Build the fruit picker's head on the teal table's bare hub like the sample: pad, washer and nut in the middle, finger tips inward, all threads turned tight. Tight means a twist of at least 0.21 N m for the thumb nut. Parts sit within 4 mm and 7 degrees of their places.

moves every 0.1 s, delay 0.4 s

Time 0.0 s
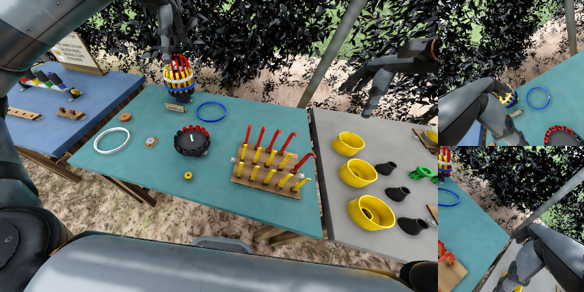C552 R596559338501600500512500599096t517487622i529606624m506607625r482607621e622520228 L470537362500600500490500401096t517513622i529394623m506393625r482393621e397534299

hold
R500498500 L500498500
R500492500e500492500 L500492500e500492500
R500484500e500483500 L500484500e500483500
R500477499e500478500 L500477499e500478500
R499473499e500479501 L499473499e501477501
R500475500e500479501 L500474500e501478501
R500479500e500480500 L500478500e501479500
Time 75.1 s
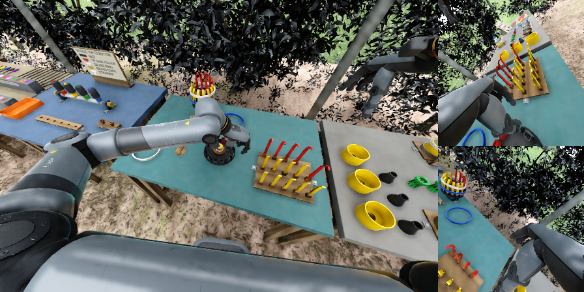C552 R596559338501600500512500599096t517487622i529606623m506607625r482607621e622520228 L518618337500600501402500481016t517478624i525434625m506456575r487460567e410576304

L500499499t500497500i500501500m500500501
L501494499500501500500t500504501i501492502r500500501
L502489498501504501500
L508487492501513503500
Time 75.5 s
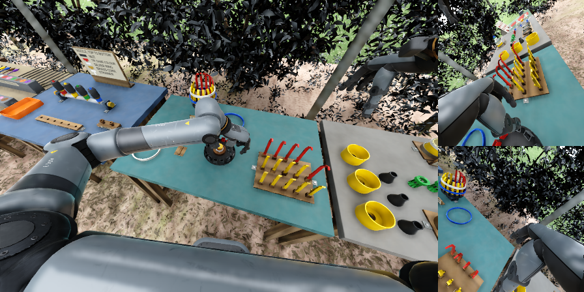C552 R596559338501600500512500599096t517487622i529606623m506607625r482607621e622520228 L518618337500600501402500481008t517473623i525440624m506456574r487459566e410576304

L515487486502524505500
L523493479504536507500
L528499474506545508500
L530501470508550507500
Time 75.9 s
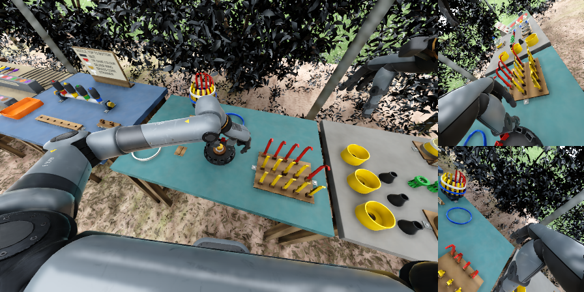C552 R596559338501600500512500599096t517487622i529606623m506607625r482607621e623520228 L519616337499600501401500483009t517472623i525436624m506456575r487460567e411575305

L530501468509552506500
L529501469510551504500
L527501470511549502500
L522501476509541500500
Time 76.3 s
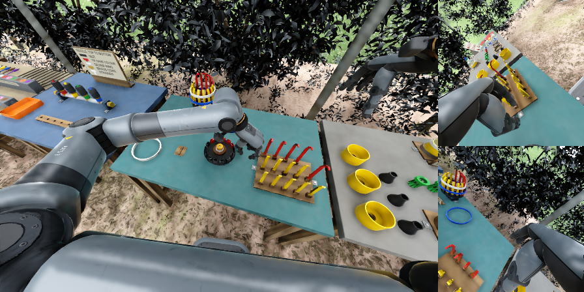C552 R596559338501600500512500599096t517487622i529606623m506607625r482607621e623520228 L528613329492599509406490532010t517473623i525435625m506456575r487460567e424570313

L516502483507530500500
L510508492504518499500
L505512500501507499500
L501509503500502500500
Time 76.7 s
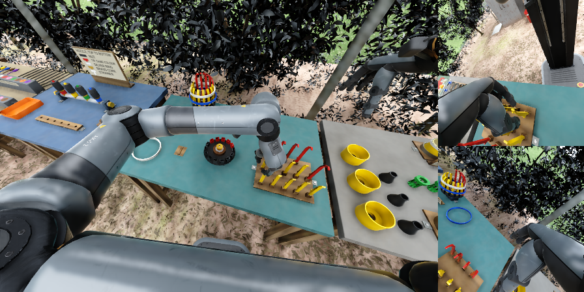C552 R596559338501600500512500599096t517487622i529606623m506607625r482607621e622520228 L539613318498597526447477581010t517473623i525435625m506456575r487460567e445566319

hold
hold
hold
hold
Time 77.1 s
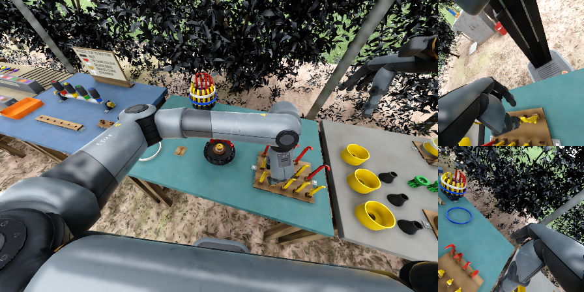C552 R596559338501600500512500599096t517487622i529606623m506607625r482607621e622520228 L546616312509594532481470593010t517473623i525435625m506456575r487460567e453566319

hold
L499507505
L499514509
L500518510
L501518509
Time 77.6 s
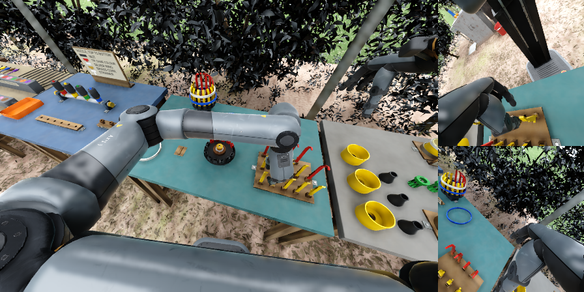C552 R596559338501600500512500599096t517487622i529606623m506607625r482607621e622520228 L546617312509594533482469593010t517473623i525435625m506456575r487460567e453567318

L500511505
hold
L500500500
L500500500
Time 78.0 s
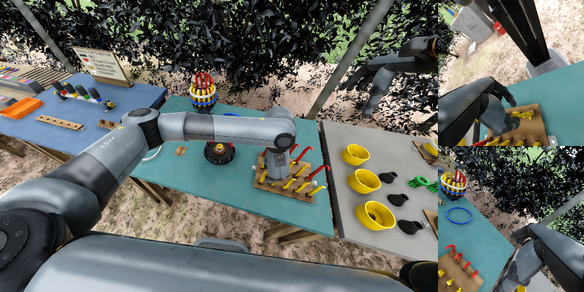C552 R596559338501600500512500599096t517487622i529606623m506607625r482607621e622520228 L546623316509594532482470594010t517473623i525435625m506456575r487460567e453568318

hold
hold
Lt500496500i500504500
hold
Lt500496500i500504500
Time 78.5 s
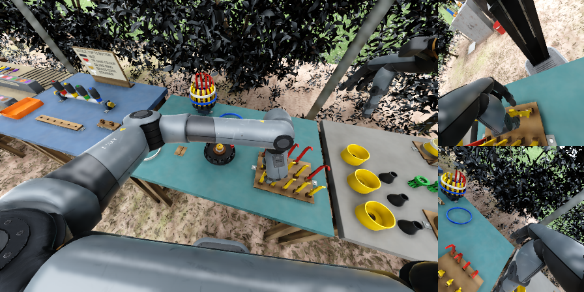C552 R596559338501600500512500599096t517487622i529606623m506607625r482607621e622520228 L546625317509594532482470593010t517473623i525435625m506456575r487460567e453570317

Lt500496500i500504500
Li500504500
Lt500497500i500504500
Lt500497500i500504500
Lt500496500i500504500
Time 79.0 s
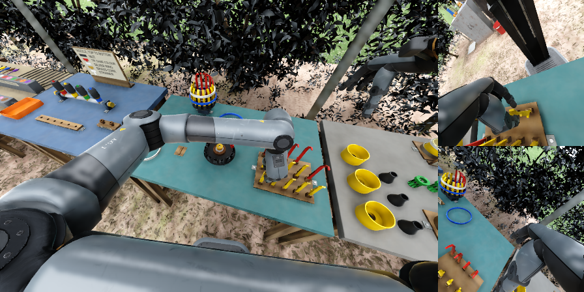C552 R596559338501600500512500599096t517487622i529606623m506607625r482607621e622520228 L546625317509594532482470593005t517469623i525439625m506456575r487460567e453570317

Li500505500
Lt500496500i500505500
Lt500499500i500503500
Lt501496499i500504498m500500499r500500499
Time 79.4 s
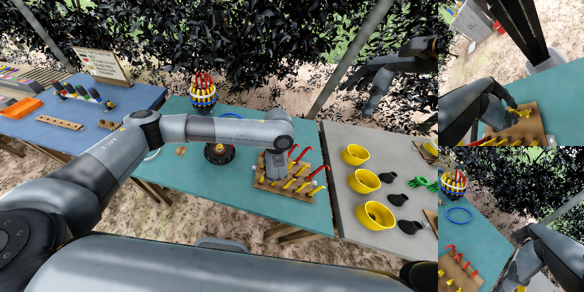C552 R596559338501600500512500599096t517487622i529606623m506607625r482607621e622520228 L546625317509594532482470593000t517465623i524444625m506456575r487460567e453570317

Lt501492497i499507496m500500497r500500497
Lt501491497i499507496
L500499500t501490497i499509497m500500497r500500497
L500498500m500500497r500500497
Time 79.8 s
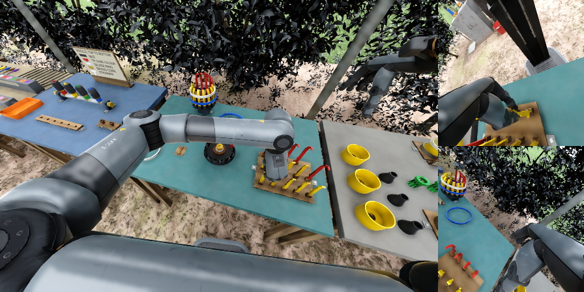C552 R596559338501600500512500599096t517487622i529606623m506607625r482607621e622520228 L546625317509594532482470593000t517464624i524447626m506456575r487460567e453570317

L500494500t502492498m500500497r500500497e499494502
L500489500m500500497r500500497
L498483501500499500500
L495479502500497500500m500500497r500500497
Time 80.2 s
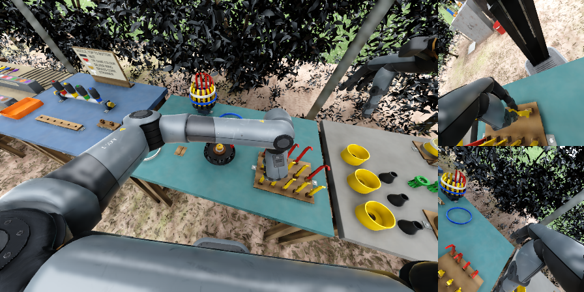C552 R596559338501600500512500599096t517487622i529606623m506607625r482607621e622520228 L546625317509594532482470593000t516462623i524447625m506456571r487460563e453570317

L487477509500491500500
L475476518500483500500
L463476527500475500500m500500497r500499499
L454476533500469500500
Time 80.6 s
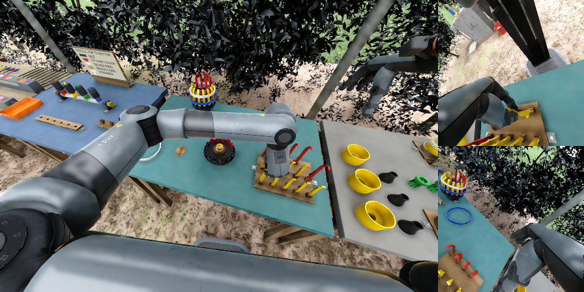C552 R596559338501600500512500599096t517487622i529606623m506607625r482607621e622520228 L545619317509594533481470593000t516462623i524447625m506456568r487460560e453567318

L450475536500466500500
L448474538500464500500i499509496m500499499r500499499e451484490
L448475538499464500500
L447475539500464501500
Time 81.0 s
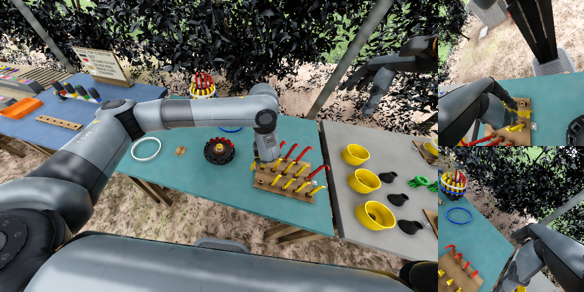C552 R596559338501600500512500599096t517487622i529606623m506607625r482607621e622520228 L533608326500594534455469584000t516462623i524447625m506456565r487459558e441563319

L450478537500466501500
L452481536500468500500
L460492530500473500500
L472507521500481501500
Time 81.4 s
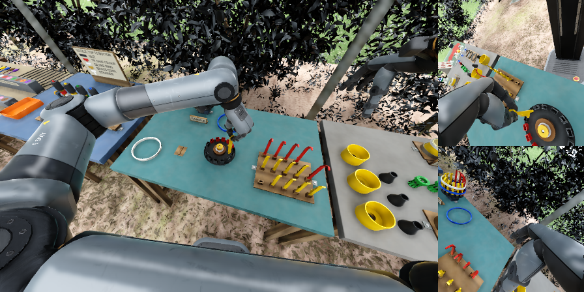C552 R596559338501600500512500599096t517487622i529606623m506607625r482607621e622520228 L510598342483594529418470549000t516462623i524448625m506455563r487458557e419558315

L484518512500489501500
L494524505
L499523501500499500500
L500515500
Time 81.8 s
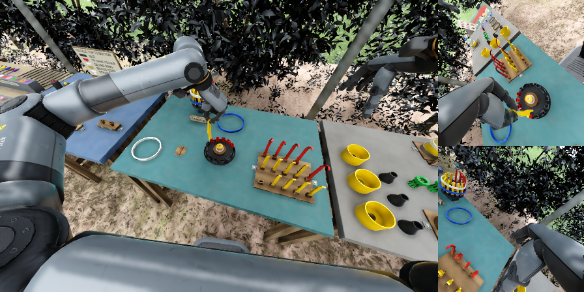C552 R596559338501600500512500599096t517487622i529606623m506607625r482607621e623520228 L491592355472594519405470509000t516462623i524448625m506455563r487458557e407553308

L500507500e500499500
Lt503491497r500499500
L500500499
hold
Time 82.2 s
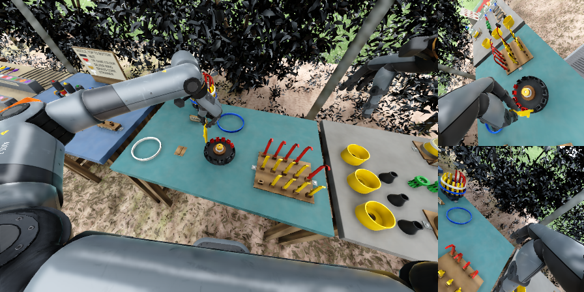C552 R596559338501600500512500599096t517487622i529606623m506607625r482607621e622520228 L487601357471594516405470503000t516462623i524448625m506455563r487458557e404556306

hold
hold
L500500500501499500500
L501501500502497500500
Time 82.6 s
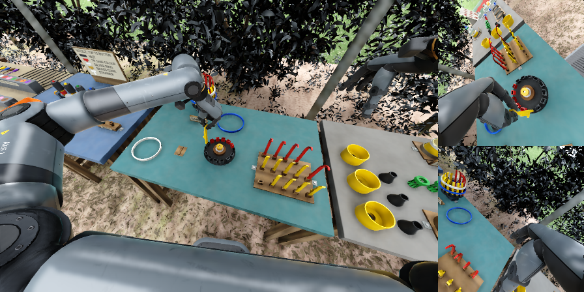C552 R596559338501600500512500599096t517487622i529606623m506607625r482607621e622520228 L488602357471594517405470503000t516462623i524447625m506455563r486457557e404556306

L501502500502495500500
L502501501502495499500
L502501501
L500502501501498500500
L500503501
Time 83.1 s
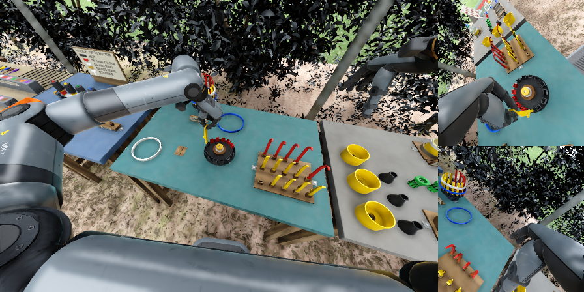C552 R596559338501600500512500599096t517487622i529606623m506607625r482607621e622520228 L488603358470594517405470500000t516462623i524447625m506455563r486457557e404556306

L501504501500500500500
L501504501
L500503501
L500503500
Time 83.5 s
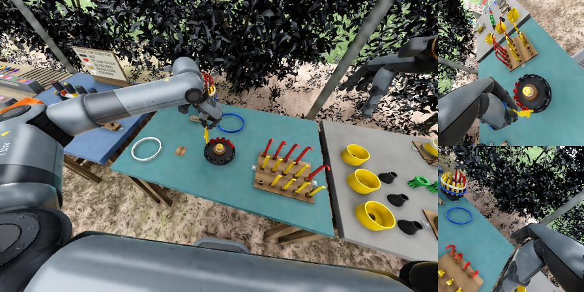C552 R596559338501600500512500599096t517487622i529606623m506607625r482607621e622520228 L488604358470594518405470495000t516462623i524447625m506455563r486457557e404557306

L500504499
L500505499
L500506499
L500505500
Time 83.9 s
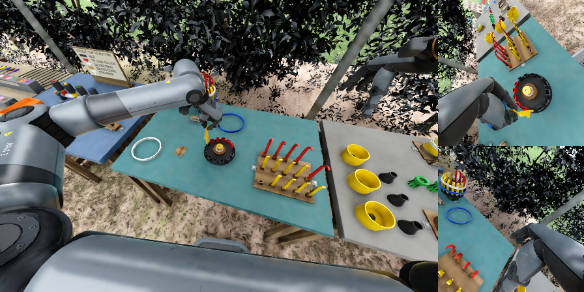C552 R596559338501600500512500599096t517487622i529606623m506607625r482607621e622520228 L488605359470594518405470495000t516462623i524447625m506455563r486457557e404558306

L500505500
L500505500
L500505499
L500503500
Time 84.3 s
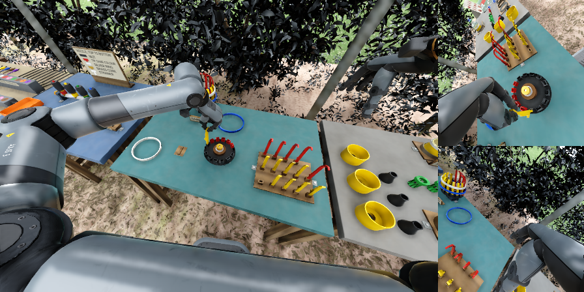C552 R596559338501600500512500599096t517487622i529606623m506607625r482607621e622520228 L488607358470594518405470495000t516462623i524447625m506455563r486457557e404558306

L500502500
L500500500
hold
hold
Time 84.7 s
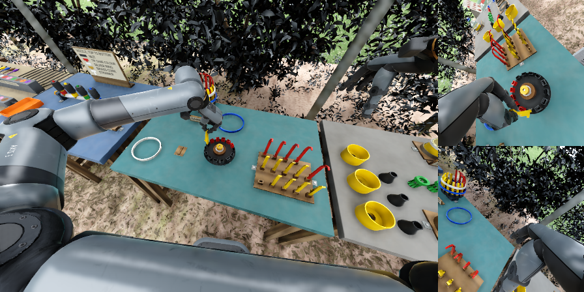C552 R596559338501600500512500599096t517487622i529606623m506607625r482607621e622520228 L488609358470594518405470495000t516462623i524448625m506455563r486457557e404559305

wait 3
L500499500t502495499i500504499
Lt500501500i500501500
L500499500i500499500
L500498500t500502500i500499500
Lt500502500i500498500
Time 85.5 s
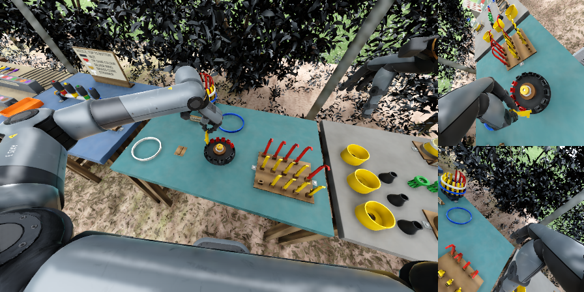C552 R596559338501600500512500599096t517487622i529606623m506607625r482607621e622520228 L488609358470594518405470495000t516462623i524448625m506455563r486457557e404560306

L502496499500501500500t500503500i500497500
L511483494500503500500t500508500i501491500m500501504r500501504
L522471489500508500500t501507500i501490500m500500506r500501505
L534479483500518500500m500500506r500501505
